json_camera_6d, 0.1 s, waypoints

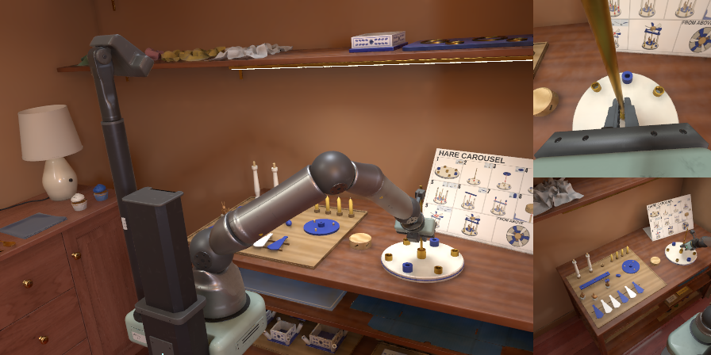R 486 187 1580, 44 43 79, 85 8 -51, 8. Camera 1594, -10 -94 -32
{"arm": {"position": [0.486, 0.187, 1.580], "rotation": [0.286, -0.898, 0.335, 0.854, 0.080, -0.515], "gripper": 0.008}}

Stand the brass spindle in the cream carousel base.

{"arm": {"position": [0.486, 0.187, 1.580], "rotation": [0.291, -0.894, 0.340, 0.854, 0.083, -0.514], "gripper": 0.029}}
